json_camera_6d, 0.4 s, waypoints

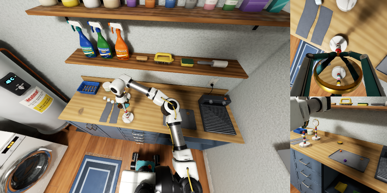R -177 105 852, 0 58 82, 99 12 -9, 12, tips 0 -14 198, 9 5 198, -11 5 199. Camera 970, 0 -58 -82
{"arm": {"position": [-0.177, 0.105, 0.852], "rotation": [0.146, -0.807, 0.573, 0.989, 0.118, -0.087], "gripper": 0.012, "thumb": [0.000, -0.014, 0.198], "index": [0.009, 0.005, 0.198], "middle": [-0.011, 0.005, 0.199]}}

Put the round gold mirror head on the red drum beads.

{"arm": {"position": [-0.177, 0.112, 0.861], "rotation": [0.138, -0.807, 0.575, 0.990, 0.112, -0.081], "gripper": 0.000, "thumb": [0.000, -0.002, 0.195], "index": [-0.001, -0.003, 0.194], "middle": [0.002, -0.007, 0.192]}}
